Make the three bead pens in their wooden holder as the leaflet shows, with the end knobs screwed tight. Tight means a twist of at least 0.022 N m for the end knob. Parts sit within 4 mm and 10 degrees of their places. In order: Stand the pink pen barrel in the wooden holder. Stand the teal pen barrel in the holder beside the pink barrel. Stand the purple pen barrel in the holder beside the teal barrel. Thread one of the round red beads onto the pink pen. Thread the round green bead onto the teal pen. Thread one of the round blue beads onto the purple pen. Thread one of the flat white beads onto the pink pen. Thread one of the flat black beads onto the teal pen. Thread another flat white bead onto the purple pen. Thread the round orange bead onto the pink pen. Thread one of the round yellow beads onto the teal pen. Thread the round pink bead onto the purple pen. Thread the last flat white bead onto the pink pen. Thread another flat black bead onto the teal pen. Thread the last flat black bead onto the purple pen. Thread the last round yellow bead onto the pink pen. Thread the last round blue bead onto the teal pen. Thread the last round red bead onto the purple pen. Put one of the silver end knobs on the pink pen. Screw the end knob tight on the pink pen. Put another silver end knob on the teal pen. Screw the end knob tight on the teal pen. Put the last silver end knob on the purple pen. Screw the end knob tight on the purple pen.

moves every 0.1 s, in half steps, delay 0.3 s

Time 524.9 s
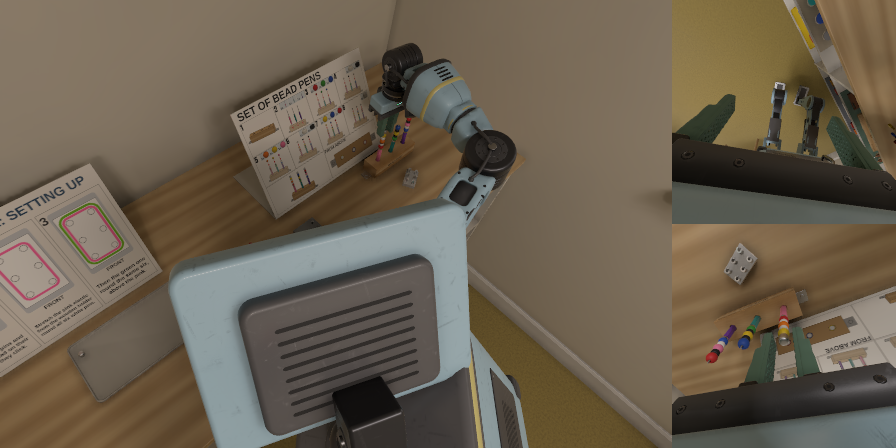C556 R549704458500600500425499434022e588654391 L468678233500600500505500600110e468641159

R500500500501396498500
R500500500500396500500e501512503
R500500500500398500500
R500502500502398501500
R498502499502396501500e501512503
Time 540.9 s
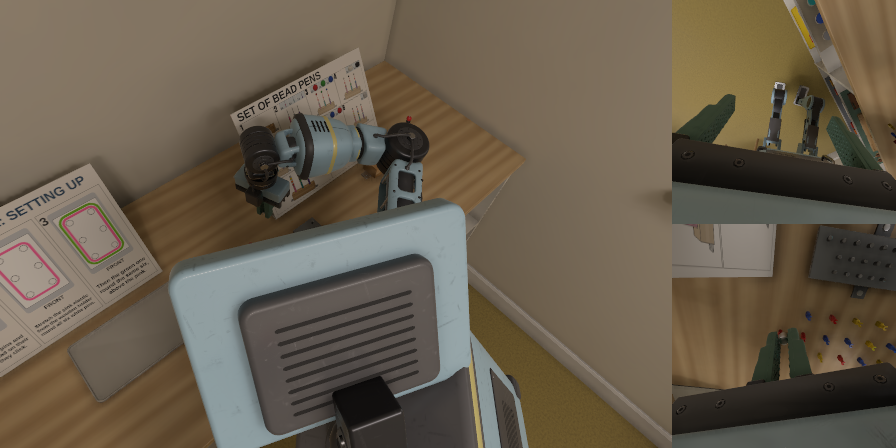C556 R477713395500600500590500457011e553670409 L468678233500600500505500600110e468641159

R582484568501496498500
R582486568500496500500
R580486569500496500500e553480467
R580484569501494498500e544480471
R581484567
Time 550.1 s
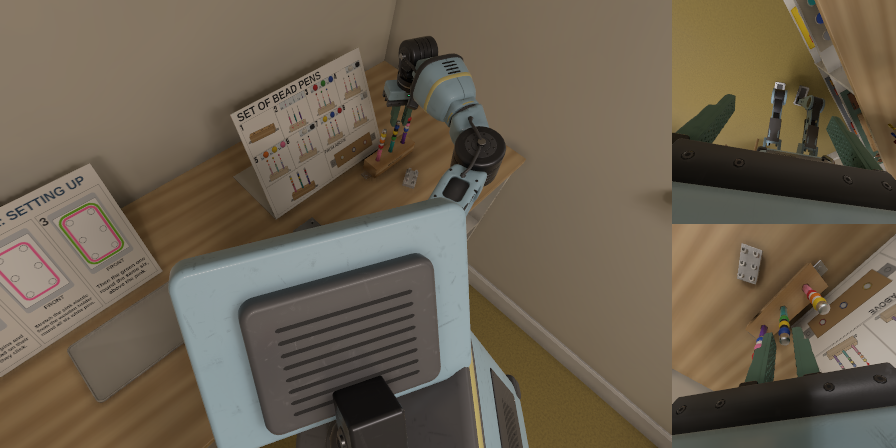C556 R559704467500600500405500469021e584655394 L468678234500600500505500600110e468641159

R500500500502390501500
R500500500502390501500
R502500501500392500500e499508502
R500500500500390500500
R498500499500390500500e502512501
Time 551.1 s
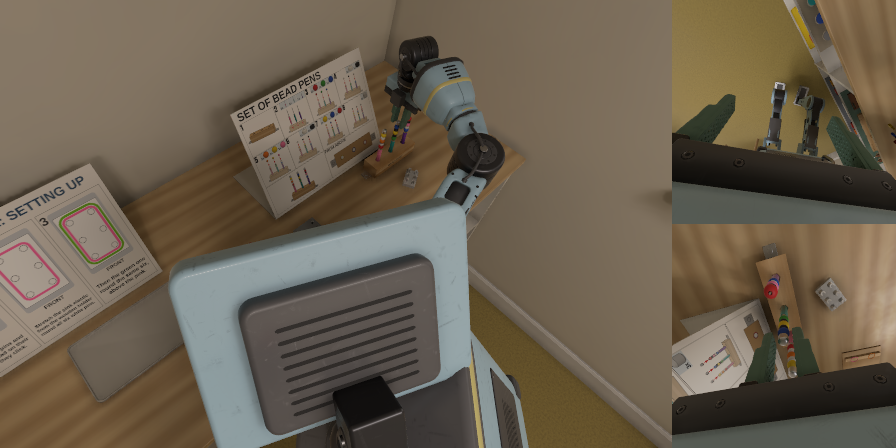C556 R559704468499600500574501433021e585660395 L468678234500600500505500600110e468641159

hold
hold
R500500500500500500487
hold
hold
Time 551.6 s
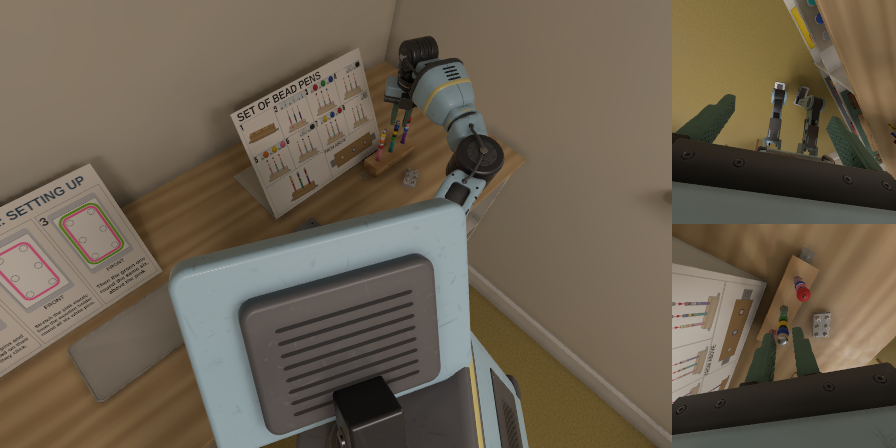C556 R559704467500600500599500486021e585661395 L468678234500600500505500600110e468641159

hold
R500500500500508500500
R500500500500546500500
R500500500500588500500
R500500500498606499500
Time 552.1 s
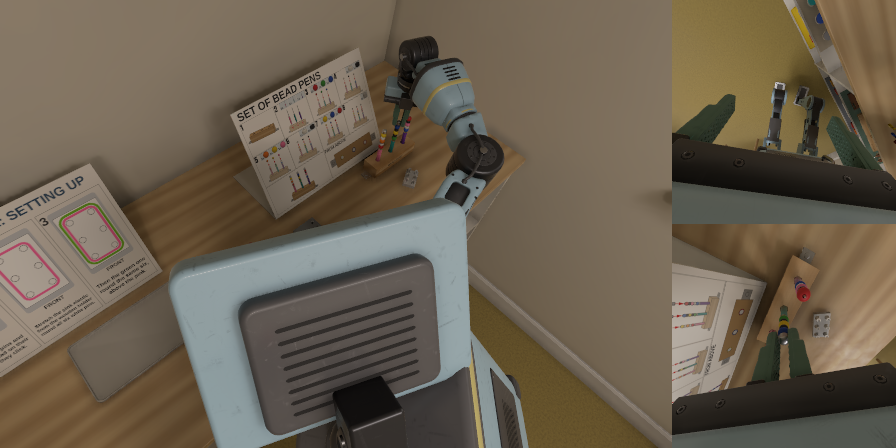C556 R559704467500600500599500485012e585661395 L468678233500600500505500600110e468641159

R500500500498610499500e498498499
R500500500500610500500
R500500500500610500500
R500500500500610500500e501494498
R500500500500610500500
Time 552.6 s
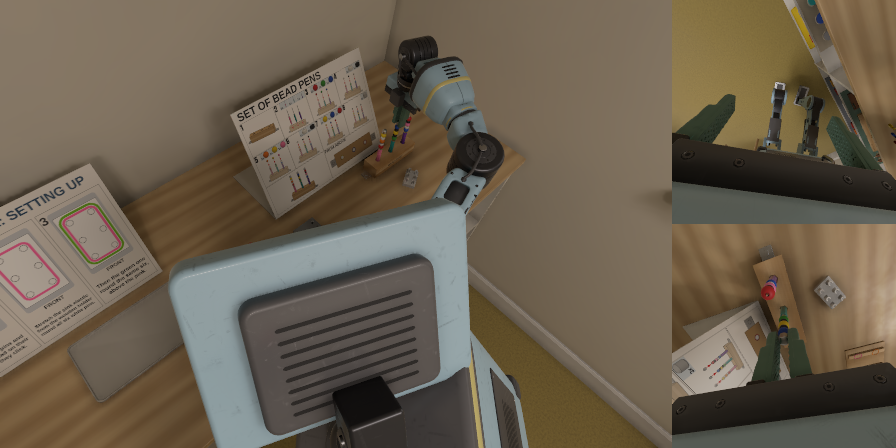C556 R559704468500600500545500410012e585660395 L468678234500600500505500600110e468641159

R500500500500610500500
R500500500500610500500e497492501
R500500500500610500500
R500500500499610502500
R500500500499610502500e500494500
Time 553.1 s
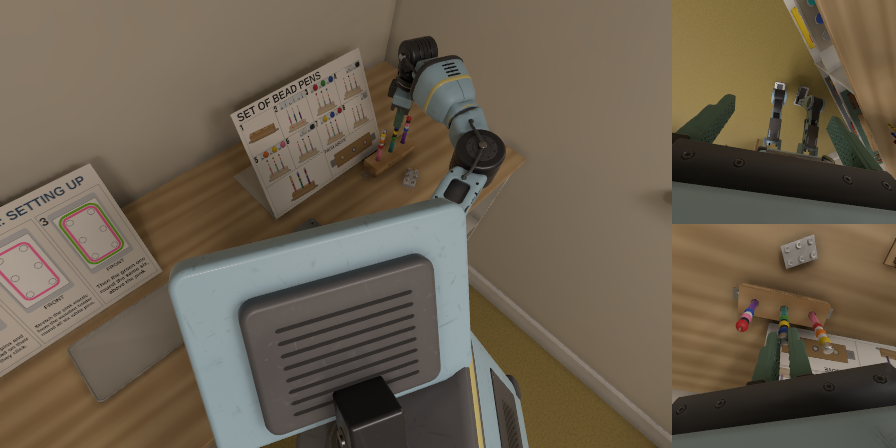C556 R559704467500600500454500411012e584657394 L468678234500600500505500600110e468641159

R500500500498610499500
R500500500498610499500
R500498500500610500500e499492497
R500498500500610500500
R500500500500610500500
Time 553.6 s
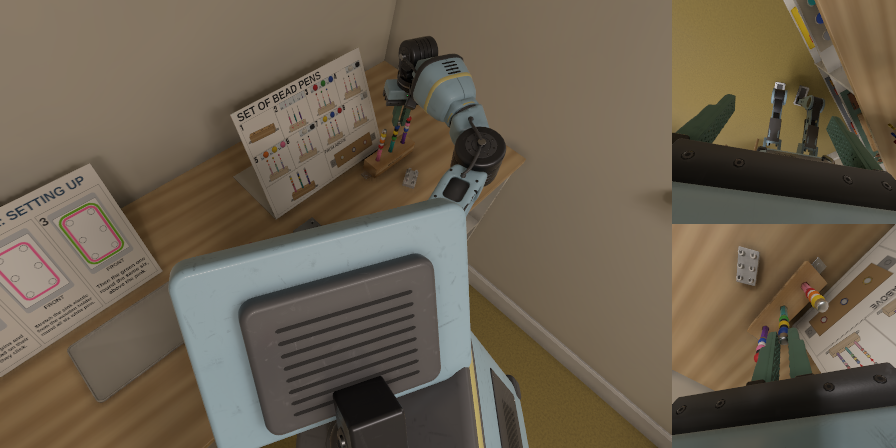C556 R559704467500600500400500495012e584655394 L468678234500600500505500600110e468641159

R500500500498610499500e496488499
R500500500499610502500
R500500500500610500500
R500500500498610499500e491488501
R500498500498610499500
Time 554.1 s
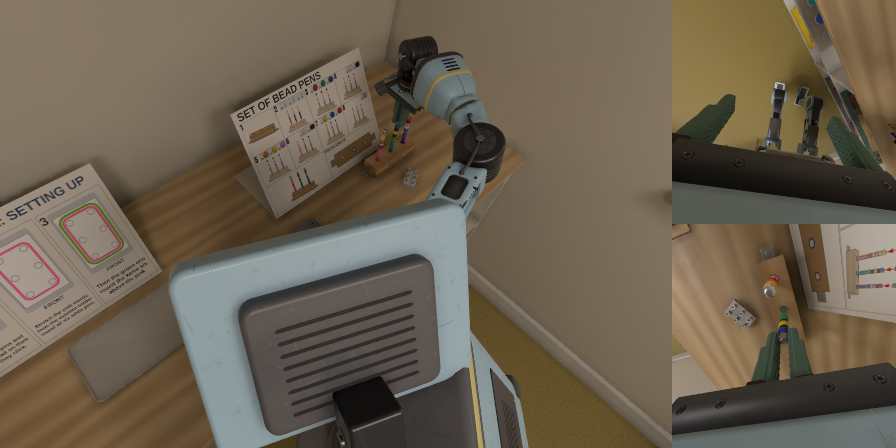C556 R559704468500600500454500589012e583651393 L468678234500600500505500600110e468641159

R500500500500610500500
R500500500500610500500e495486496
R500498500499602502500
R500498500499564502500
hold
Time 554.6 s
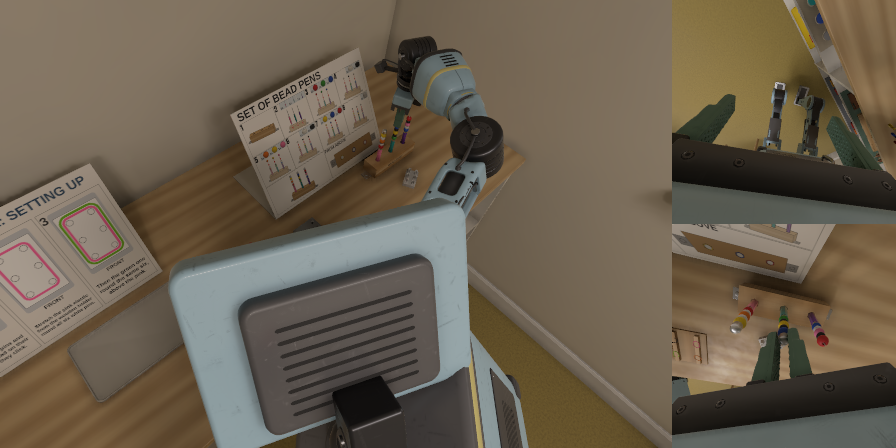C556 R559704467500600500545500589012e581648393 L468678234500600500505500600110e468641159

hold
hold
R500500500500500500510
hold
hold
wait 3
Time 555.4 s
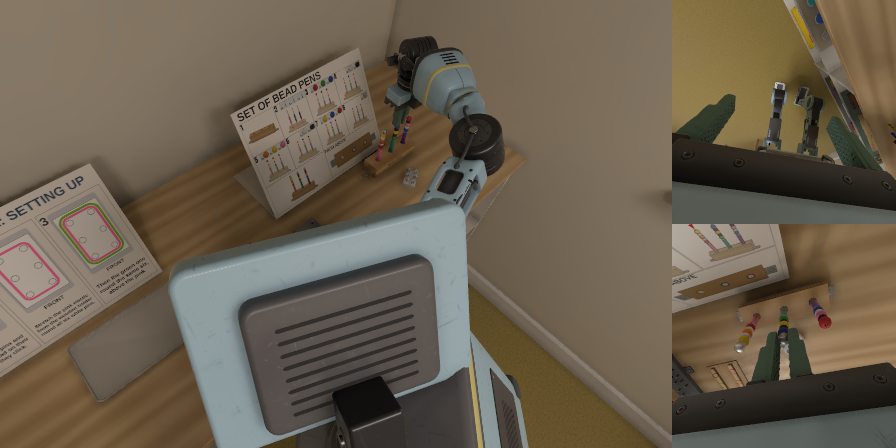C556 R559704467500600500575500566012e581646393 L468678234500600500505500600110e468641159

hold
hold
R500500500500476500500
R500500500500430500500
R500500500500400500500e508518503
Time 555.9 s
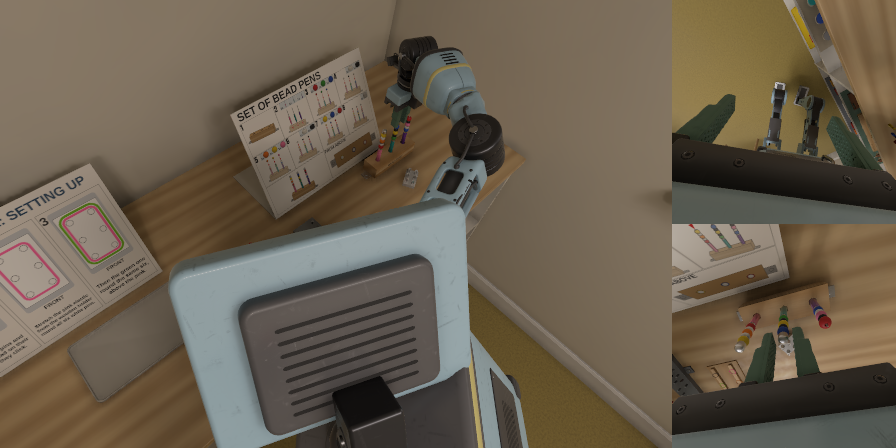C556 R559704467500600500575500566022e581646393 L468678234500600500505500600110e468641159

R500500500503392499500
R500500500503390499500
R500500500500390500500e506518502
R500502500500390500500
R500502500500390500500
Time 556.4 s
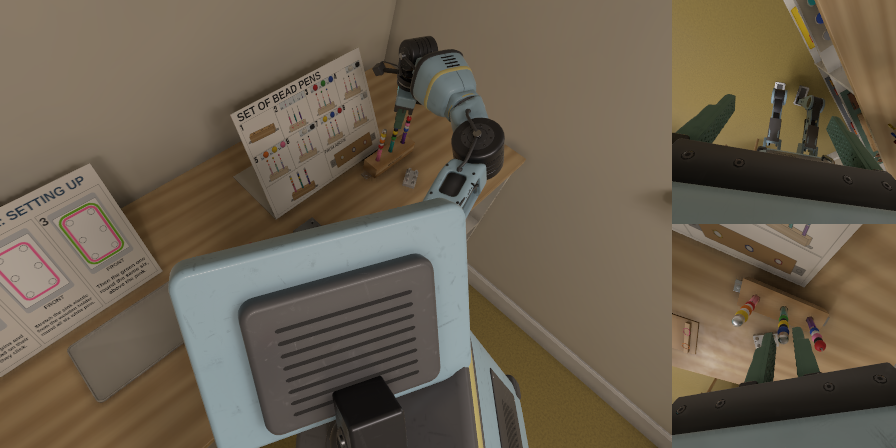C556 R559704467500600500509500600022e582649393 L468678234500600500505500600110e468641159

R500500500501390498500e504514501
R500500500502390501500
R500500500502390501500
R500500500501390498500e504516501
R500500500501390498500
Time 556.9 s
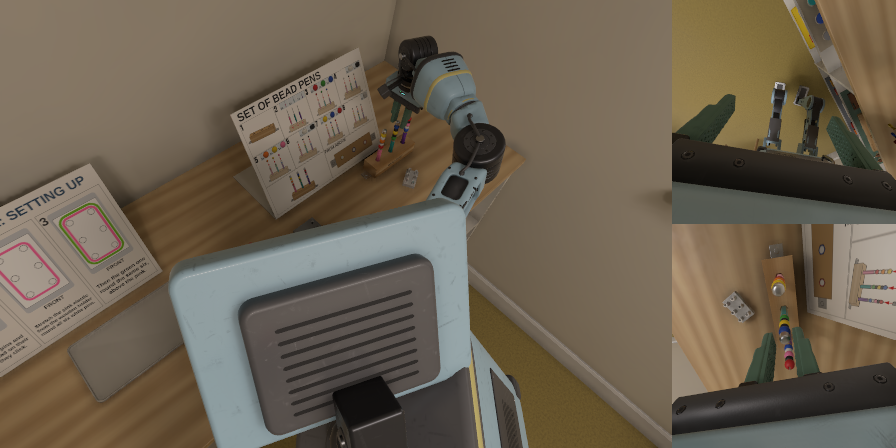C556 R559704467500600500413500549022e584653394 L468678233500600500505500600110e468641159

R500502500500390500500
R500500500500390500500
R500500500500390500500e501512503
R500500500502390501500
R500500500502390501500
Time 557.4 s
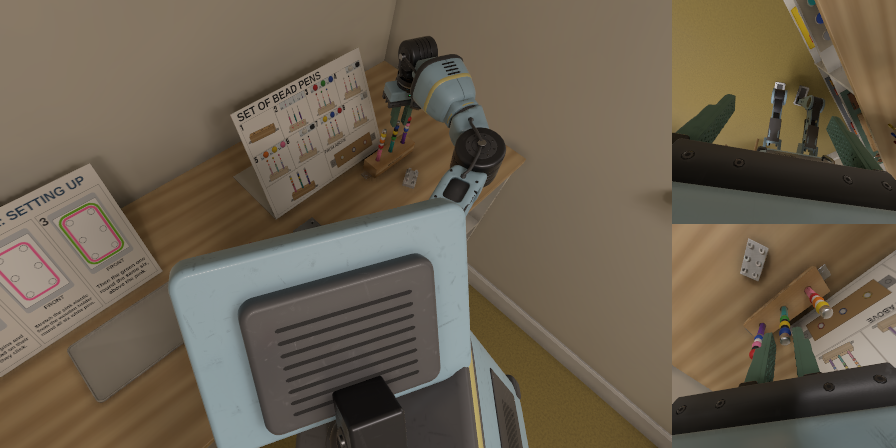C556 R559704467500600500409500459022e584656394 L468678234500600500505500600110e468641159

R502500501500390500500e499510502
R500500500500390500500
R498500499500390500500
R500500500500390500500e499508502
R500500500500390500500
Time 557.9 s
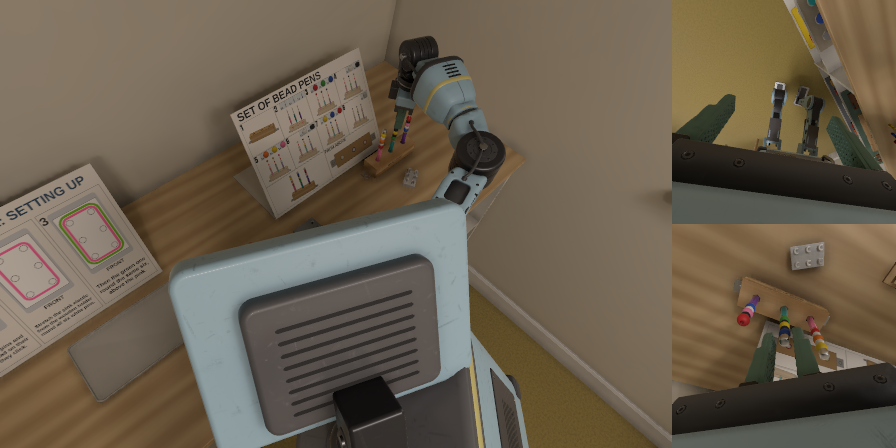C556 R559704467500600500490500401022e585658395 L468679233500600500505500600110e468641159

R500500500500390500500
R500500500502390501500e502508501
R500500500502390501500
R500500500500416500500
R500500500500460500500
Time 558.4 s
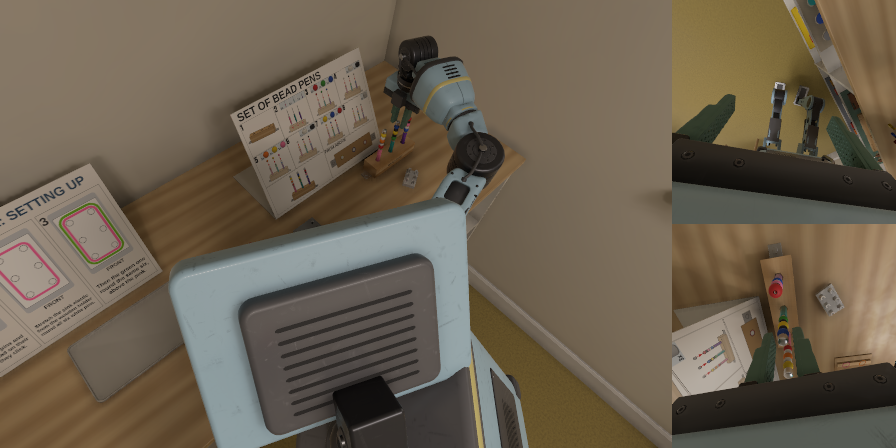C556 R559704467500600500586500450022e585660395 L468678233500600500505500600110e468641159

hold
hold
R500500500500500500487
hold
hold
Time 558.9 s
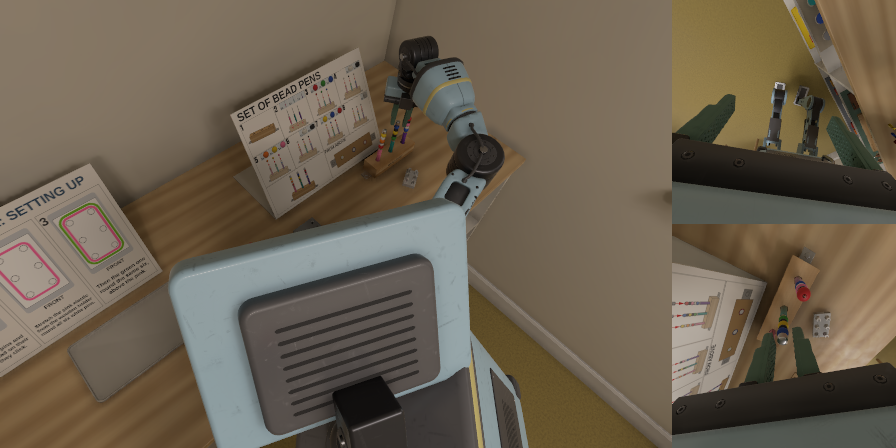C556 R559704467500600500599500486022e585661395 L468678233500600500505500600110e468641159

hold
R500500500500526500500
R500500500500570500500e499500502
R500500500498600499500
R500500500498608499500
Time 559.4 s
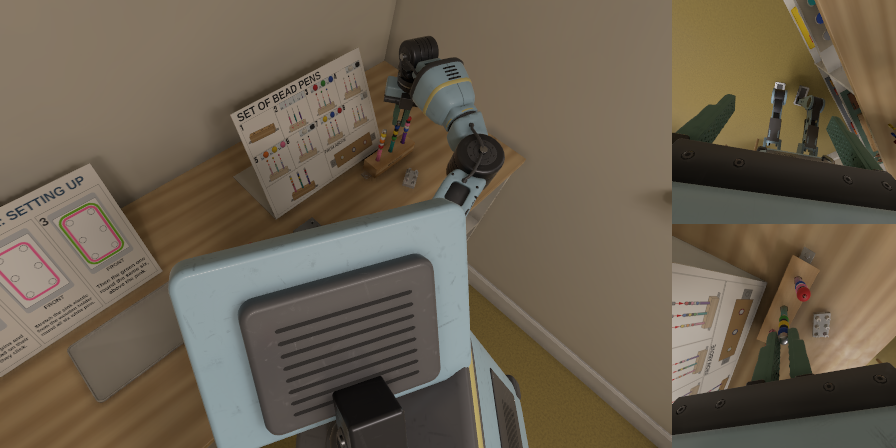C556 R559704467500600500599500484012e585661395 L468678234500600500505500600110e468641159

R500500500500610500500e503500499
R500500500500610500500
R500500500500610500500
R500500500498610499500
R500500500498610499500e498498499
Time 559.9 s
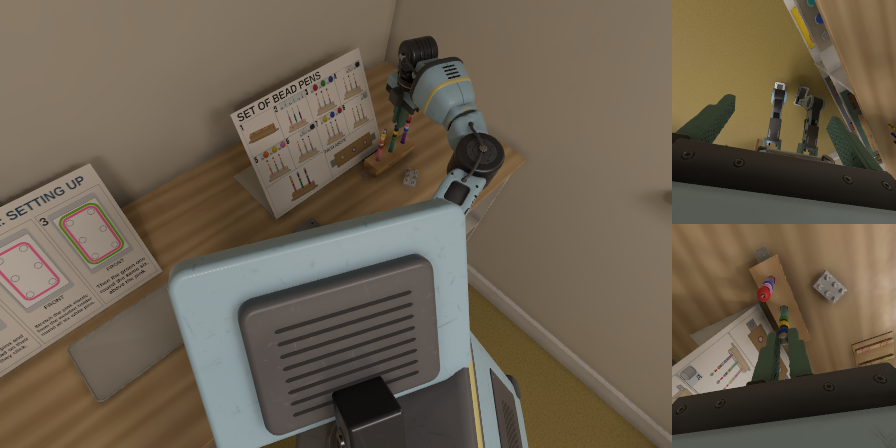C556 R559704467500600500545500410012e585660395 L468678233500600500505500600110e468641159

R500500500500610500500
R500500500500610500500
R500500500500610500500
R500500500500610500500e501494498
R500500500500610500500
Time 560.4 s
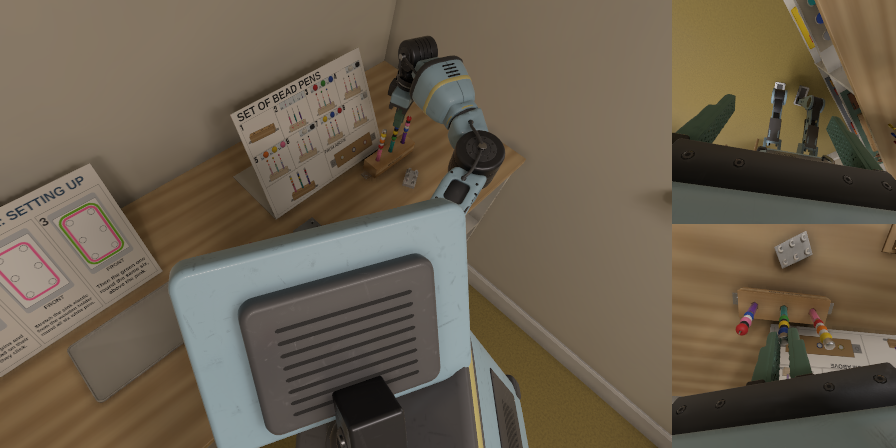C556 R559704468500600500445500416012e584658395 L468678234500600500505500600110e468641159

R500500500500610500500
R500500500500610500500
R500500500499610502500e498494499
R500500500497610501500
R500500500498610499500
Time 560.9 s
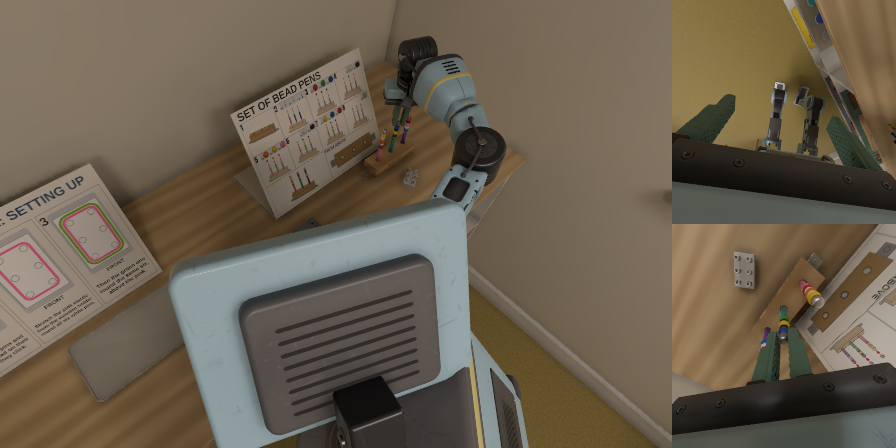C556 R559704467500600500400500505012e584655394 L468678234500600500505500600110e468641159

R500498500500610500500e498488499
R500498500500610500500
R500500500500610500500
R500500500498610499500e494488498
R500500500499610502500
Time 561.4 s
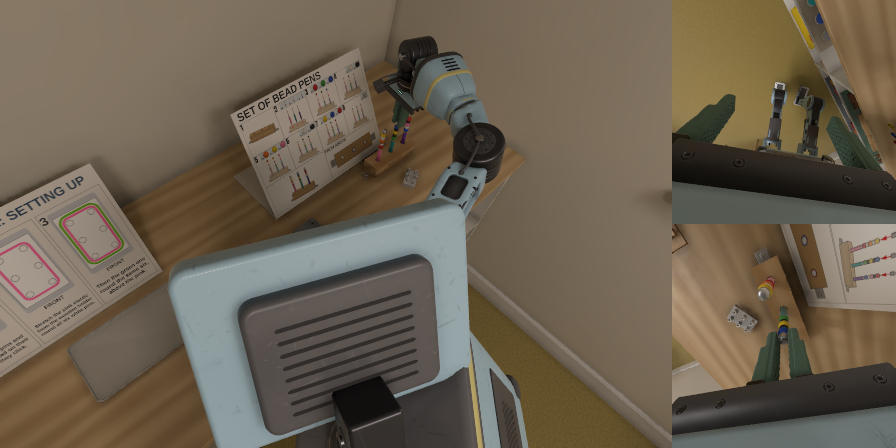C556 R559704467500600500454500589012e583652394 L468678234500600500505500600110e468641159

R500500500500610500500
R500498500498610499500e490484499
R500498500499584502500
R500500500500540500500
R500500500500510500500
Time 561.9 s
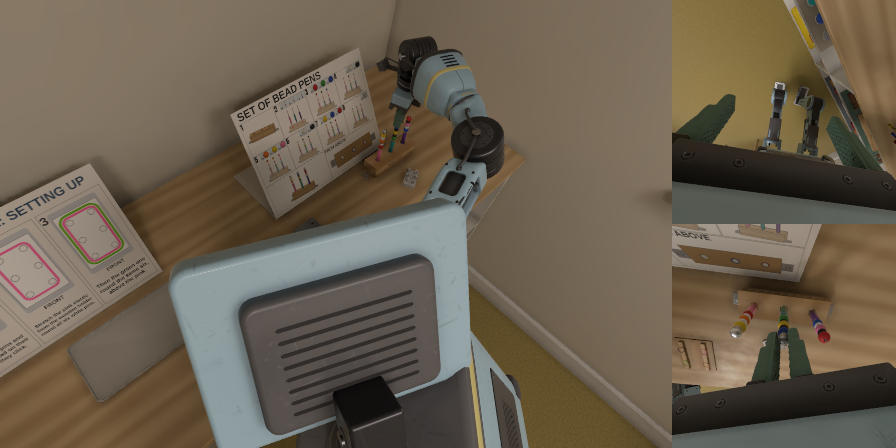C556 R559704467500600500554500584012e582648393 L468678233500600500505500600110e468641159

hold
hold
hold
R500500500500500500509
hold
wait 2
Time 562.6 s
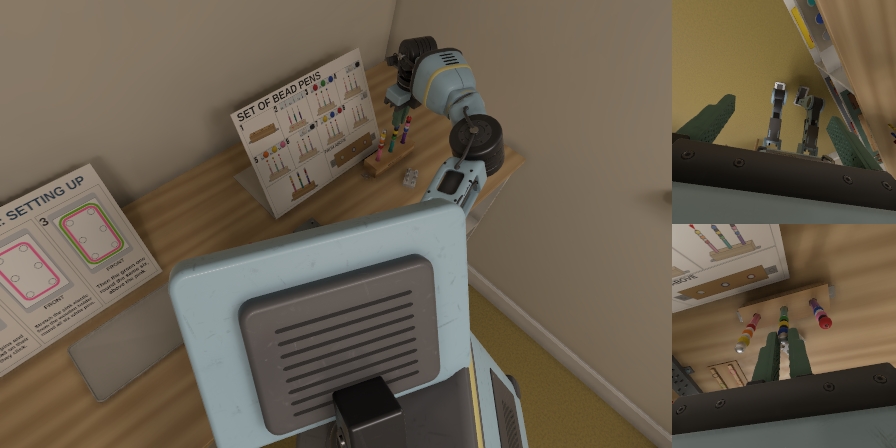C556 R559704468500600500575500566012e581646393 L468678234500600500505500600110e468641159

R500500500500474500500
R500500500500430500500
R500500500500402500500e508518501
R500500500500392500500
R500500500502390501500
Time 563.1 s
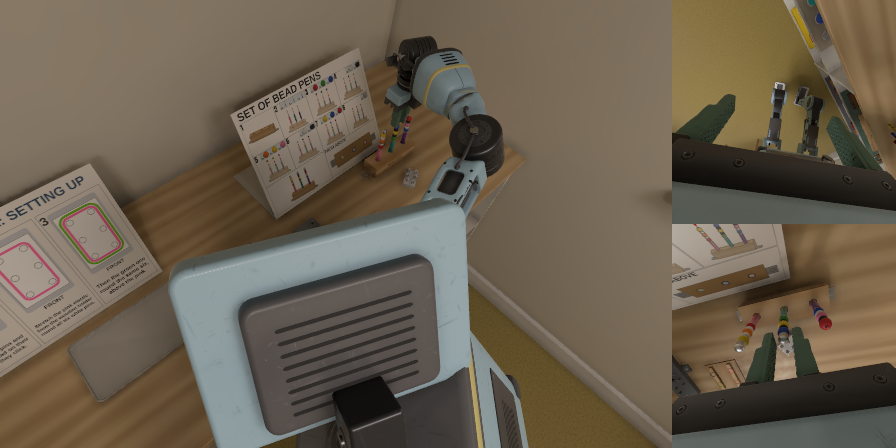C556 R559704468500600500564500577021e581647393 L468678233500600500505500600110e468641159

R501500498503390499500e511516499
R501500498501390498500
R500502500500390500500
R499502502500390500500
R500500500500390500500e503516503
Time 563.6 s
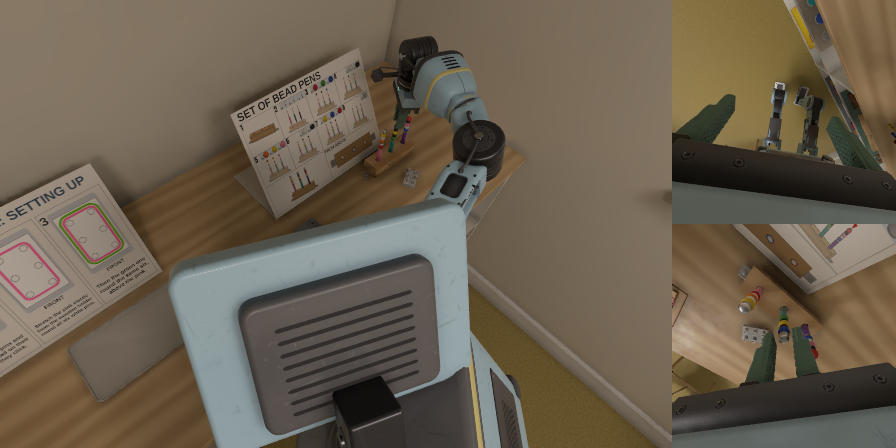C556 R559704467500600500478500598021e583651393 L468678234500600500505500600110e468641159

R500500500502390501500
R500500500502390501500
R500500500501390498500e501512503
R500500500501390498500
R500500500500390500500
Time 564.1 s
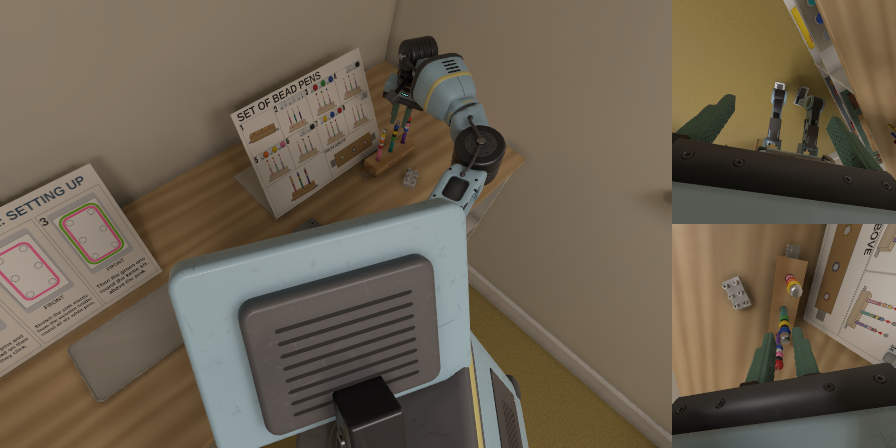C556 R559704467500600500405500530021e584655394 L468678234500600500505500600110e468641159

R500500500500390500500e502512501
R500500500502390501500
R500500500500390500500
R500500500500390500500
R500502500500390500500e501512503
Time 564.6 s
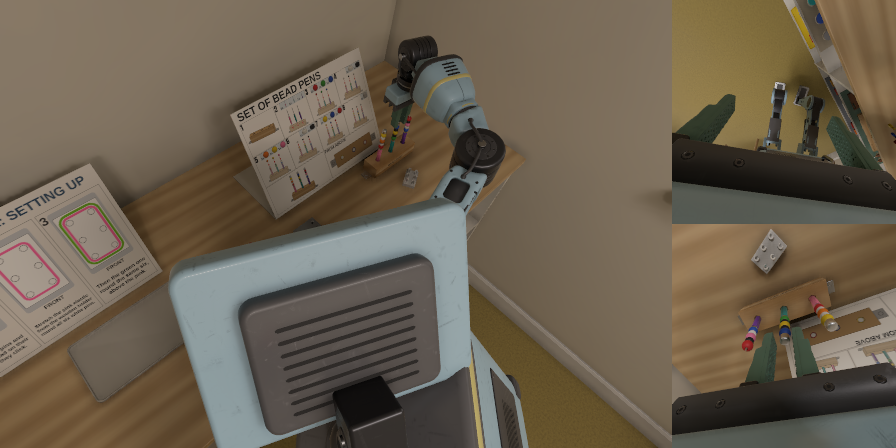C556 R559704467500600500426500433021e584657395 L468678233500600500505500600110e468641159

R500500500500390500500
R500500500500390500500
R500500500500390500500e500508500
R500500500500390500500
R500500500502390501500
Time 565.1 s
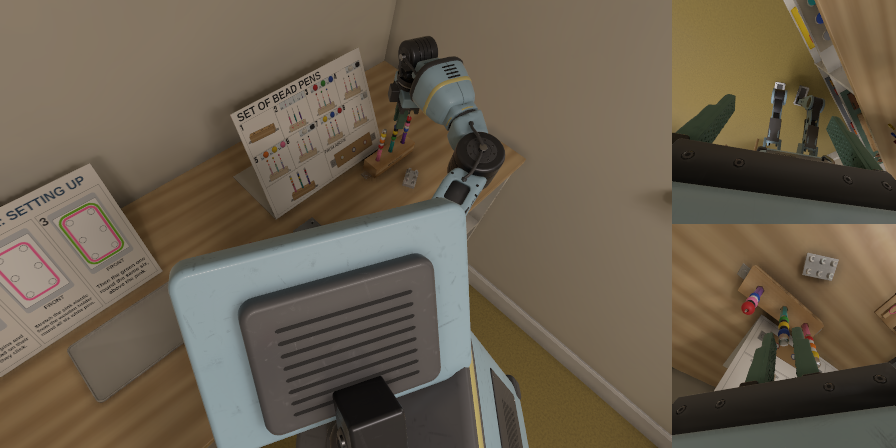C556 R559704468500600500521500402021e585659395 L468678234500600500505500600110e468641159

R500500500502390501500e502508501
R500500500500416500500
R500500500500460500500
hold
hold
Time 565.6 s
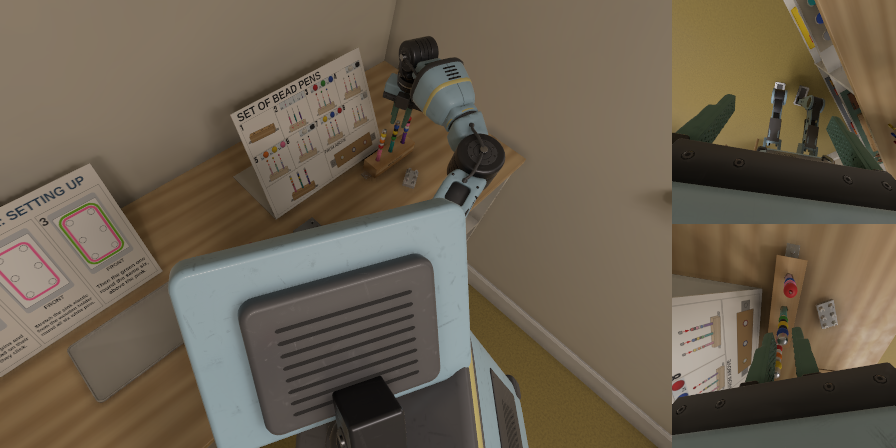C556 R559704467500600500597500476021e585661395 L468678233500600500505500600110e468641159

R500500500500500500488
hold
hold
hold
R500500500498524499500
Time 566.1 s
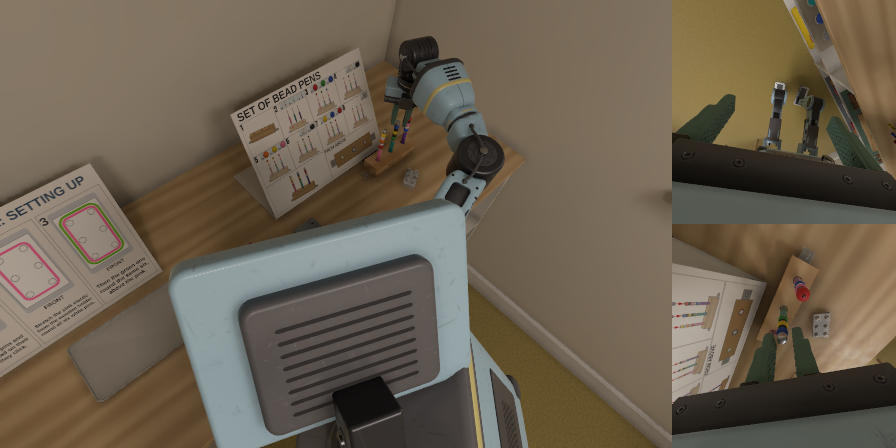C556 R559704467500600500599500486020e585661395 L468678233500600500505500600110e468641159

R500500500498568499500
R498500499500600500500e503498499
R500500500500610500500
R500500500500610500500
R500500500500610500500e500496500
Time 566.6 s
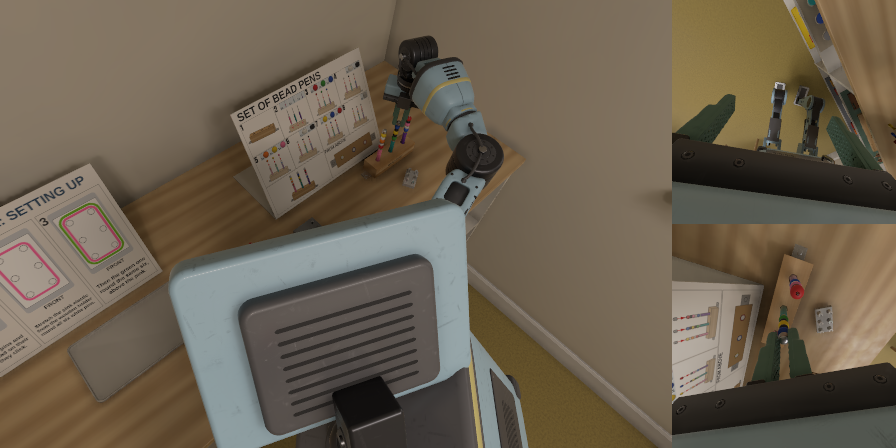C556 R559704467500600500589500454011e585661395 L468678234500600500505500600110e468641159

R500500500500610500500
R500500500499610502500
R500500500499610502500e500496500
R500500500498610499500
R500500500498610499500
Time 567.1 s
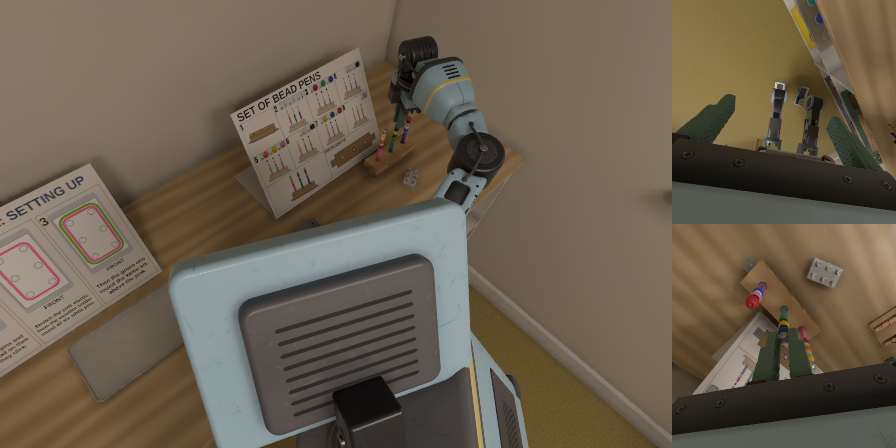C556 R559704467500600500515500401011e585659395 L468678234500600500505500600110e468641159

R500500500500610500500e501494498
R500500500500610500500
R500500500500610500500
R500500500498610499500
R500500500498610499500e496492499
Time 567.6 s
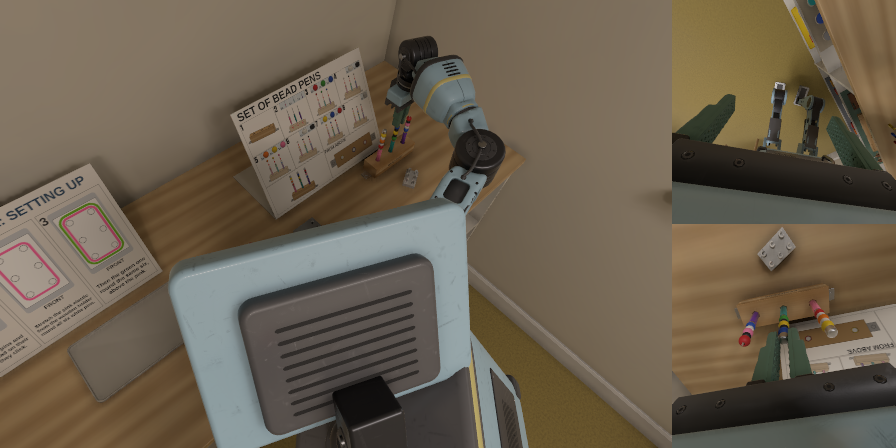C556 R559704467500600500422500437011e584657394 L468678233500600500505500600110e468641159

R500500500500610500500
R500500500500610500500
R500500500500610500500e498492499
R500500500500610500500
R500498500499610502500
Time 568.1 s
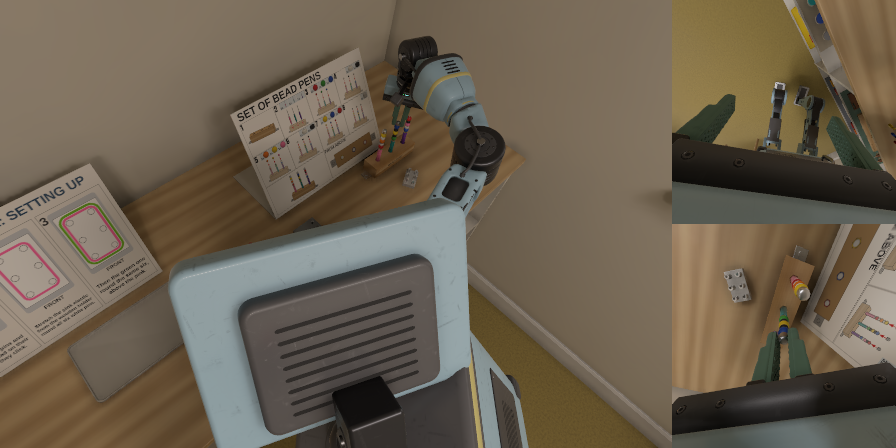C556 R559704467500600500406500535011e584654394 L468678234500600500505500600110e468641159

R500498500497610501500e494488498
R500498500498610499500
R500500500500610500500
R500500500500610500500e496486499
R500500500498610499500
